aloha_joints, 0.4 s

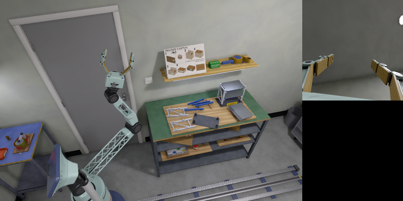R joints -2 -80 102 -14 -41 69, -583 31 1107, -32 15 94, -80 49 -35, 150. Torso joints 23. Base. Camera -34 971 1678, -46 -57 -68, -73 68 -8
[-0.037, -1.404, 1.775, -0.244, -0.711, 1.209, 0.85, 0.023, 0.000, 0.000, 0.000]

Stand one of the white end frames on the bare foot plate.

[-0.038, -1.398, 1.749, -0.244, -0.987, 1.141, 0.85, 0.023, 0.000, 0.000, 0.000]
